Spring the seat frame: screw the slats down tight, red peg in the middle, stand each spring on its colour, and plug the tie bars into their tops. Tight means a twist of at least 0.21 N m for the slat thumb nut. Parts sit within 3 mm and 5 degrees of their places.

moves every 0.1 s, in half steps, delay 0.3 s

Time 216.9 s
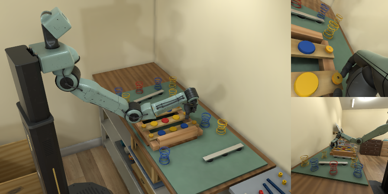C532 R570763621499600500525500597017t522531629i523582631m508552589r487549579e485727582

R480500475
R524502466
R554502478
R548500503
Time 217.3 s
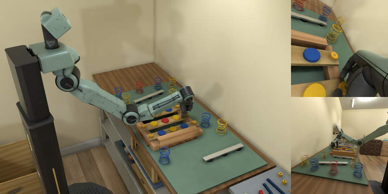C532 R561763623501600500526500597017t522531629i523582630m508552589r487549579e479735581

R521500527
R477498533
R445498520
R449500496
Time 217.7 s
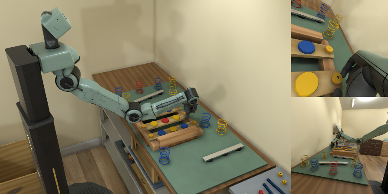C532 R570763621499600500525500597017t522531629i523582631m508552589r487549579e485728582

R479500476
R524502466
R556502477
R551500504
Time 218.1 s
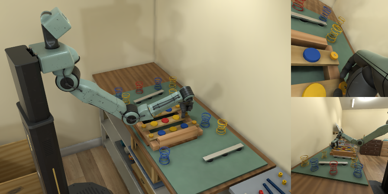C532 R561763623501600500526500597017t522531629i523582630m508552589r487549579e479735581

R521500527
R476498531
R445498520
R449500496
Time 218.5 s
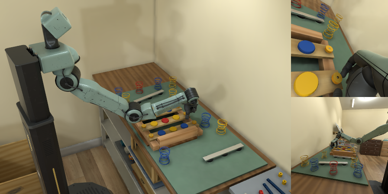C532 R570763621499600500525500597017t522531629i523582631m508552589r487549579e485727582

R478500474
R524500469
R555502480
R551500504
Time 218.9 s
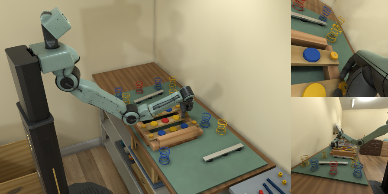C532 R561763623501600500526500597017t522531629i523582630m508552589r487549579e479735581

R521500527
R476498531
R445498520
R449500496
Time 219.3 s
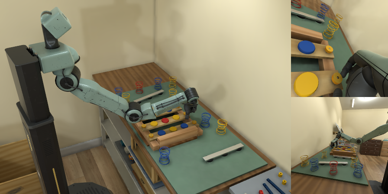C532 R570763621499600500525500597017t522531629i523582631m508552589r487549579e485727582

R478500474
R524502466
R557502479
R551500504
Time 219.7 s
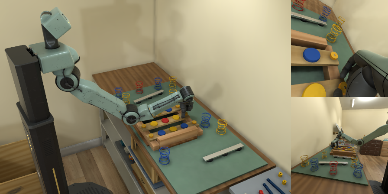C532 R561763623501600500526500597017t522531629i523582630m508552589r487549579e478735581

R521500527
R476498531
R445498520
R449500496
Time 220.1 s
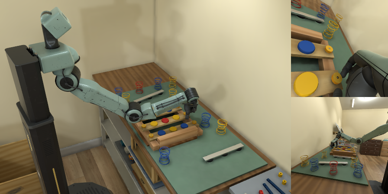C532 R570763621499600500525500597017t522531629i523582631m508552589r487549579e485727582

R478500474
R524502469
R554502476
R545500483
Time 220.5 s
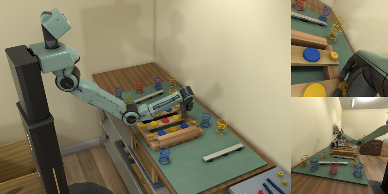C532 R561763623501600500526500597017t522531629i523582630m508552589r487549579e479735581

hold
R502498496
hold
R498500501
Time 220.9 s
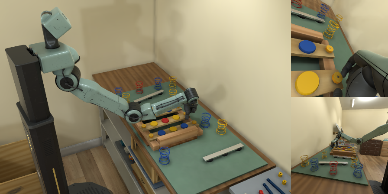C532 R569763619500600500525500597017t522531629i523582631m508552589r487549579e484729580

hold
R501500504
R504498522
R504498538
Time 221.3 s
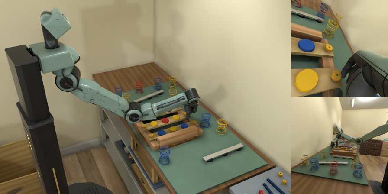C532 R569763618500600500526500597017t522531629i523582631m508552589r487549579e484729580

R474500535
R446500519
R449502496
R478500474t502501499
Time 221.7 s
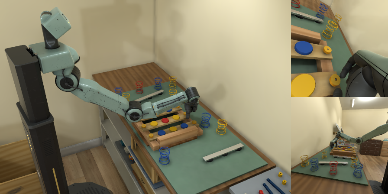C532 R569763623500600500525500597017t522531629i523582630m508552589r487549579e483729582

R523500467
R556502477
R551500504
R521500524
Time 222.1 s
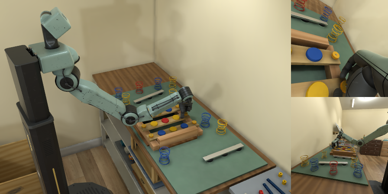C532 R562763621501600500525500597017t522531628i523582630m508552589r487549579e480734581

R476498531
R446498522
R450500498t501501500
R478500474
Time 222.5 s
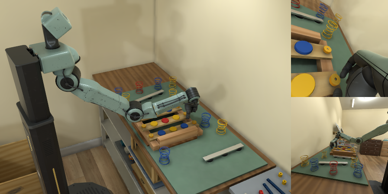C532 R569763623500600500525500597017t522531628i523582630m508552589r487549579e483729582

R523502467
R554502478
R551500504
R521500527
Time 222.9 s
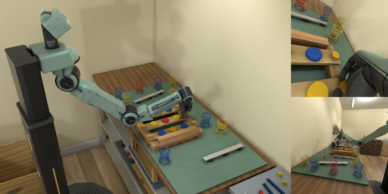C532 R562763621500600500525500597017t522531629i523582631m508552589r487549579e480734581

R476498531
R445498520
R452500497
R479500473
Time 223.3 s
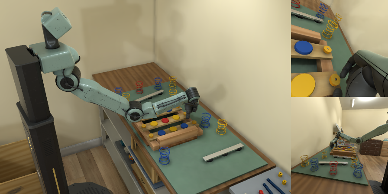C532 R569763623500600500525500597017t522531629i523582630m508552589r487549579e483729582

R524500466
R554502478
R551500504
R521500527
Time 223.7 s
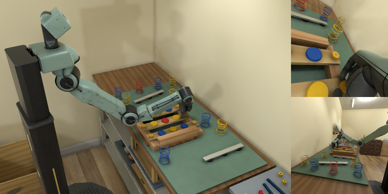C532 R562763621500600500525500597017t522531629i523582631m508552589r487549579e480734581

R477498533
R445498520
R449500496
R478500474
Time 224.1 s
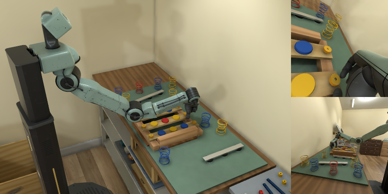C532 R569763623500600500525500597017t522531629i523582630m508552589r487549579e483729582

R525500468
R557502479
R550502502
R521500527i500497499
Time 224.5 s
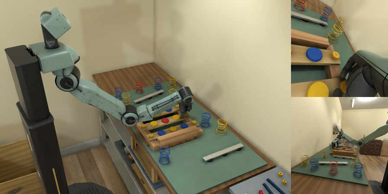C532 R562763621500600500525500597017t522531629i523582631m508552589r487549579e480734581

R476498531
R445498520
R449500496
R479500473
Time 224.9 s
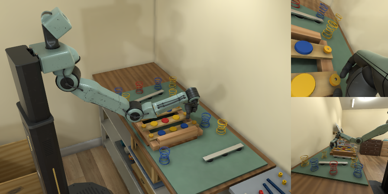C532 R569763623500600500525500597017t522531629i523581630m508552589r487549579e483729582

R524502466
R554502478
R550500502i500498500
R522500526i500497500
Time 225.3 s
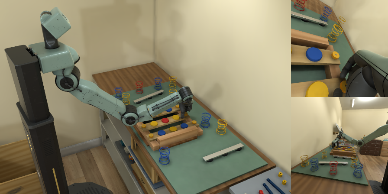C532 R562763621500600500525500597017t522531629i523582630m508552589r487549579e480734581

R477498533i500499500
R445498520
R449500496
R479502473
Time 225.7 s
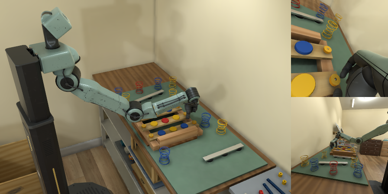C532 R569763623500600500525500597017t522531629i523582631m508552589r487549579e483729582

R524502466
R555502480
R551500504
R521500527
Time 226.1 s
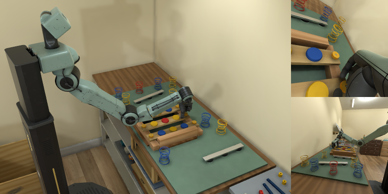C532 R562763621500600500525500597017t522531629i523582631m508552589r487549579e480734581

R476498531
R445498520
R449500496
R479500473
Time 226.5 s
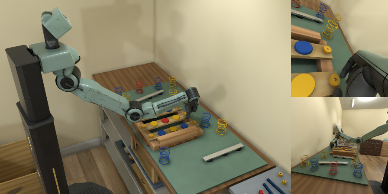C532 R569763623500600500525500597017t522531629i523581631m508552589r487549579e483729582

R524500466
R555502480
R551502504
R521500527
